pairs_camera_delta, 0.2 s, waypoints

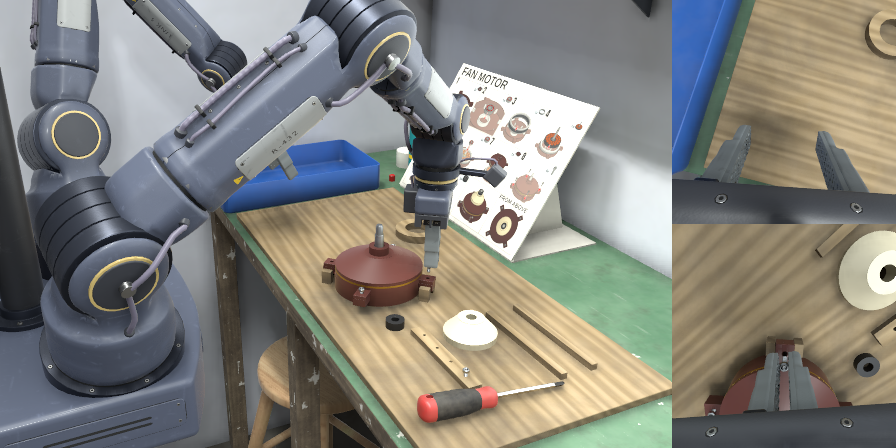R 148 51 1081, 1 91 41, -22 40 -89, 8. L -102 -107 1307, 40 70 59, 55 34 -77, 59. Base. Camera 568, 0 -91 -41

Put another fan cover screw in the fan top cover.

R: position x=+0 y=+9 z=+4 grip=-8 | L: position x=+0 y=+0 z=+0 | base forward=+0 left=+0 turn_left=+0.0
